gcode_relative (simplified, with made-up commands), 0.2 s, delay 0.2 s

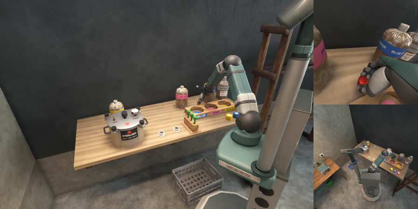R 534 -431 48, 35 21 -91, 22 -97 -14, 21, tips 15 28 124, 24 64 126, 6 64 125. Base. Camera -66 865 762, 57 -68 -46, -78 -63 -4

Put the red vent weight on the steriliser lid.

G91 G1 X9.6 Y26.7 Z34.9 A-0.1 B0.0 C2.4 S6.0
